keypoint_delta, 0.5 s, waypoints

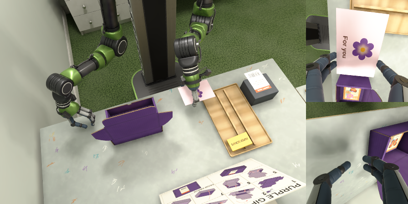R -365 903 383, 48 84 -24, 87 -42 26, 28, tips 0 -24 145, 12 21 146, -12 22 147. L 96 842 484, 1 100 0, 31 0 -95, 91, tips 0 54 145, 12 -54 147, -12 -54 146. Base. Camera 974, -7 88 47, 100 8 0

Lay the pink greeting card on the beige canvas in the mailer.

R500500500495502498503499501t500500500i500500500m500500500 L301495466491500511506500486t500495500i500503500m500505500 B500500500
